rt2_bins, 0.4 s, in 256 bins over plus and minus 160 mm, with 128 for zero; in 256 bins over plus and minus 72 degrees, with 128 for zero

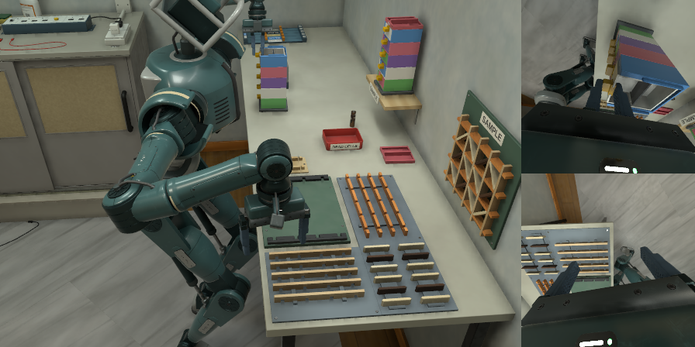R 343 -488 246, 0 0 -100, -90 -43 -1, 110. L 120 544 232, 6 -32 -95, 98 19 0, 21. Base. Camera 453 -1220 960, -15 80 -59, 98 18 -1

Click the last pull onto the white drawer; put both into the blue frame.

0 128 128 128 128 128 128 0 130 128 128 128 128 128 220 128 128 128
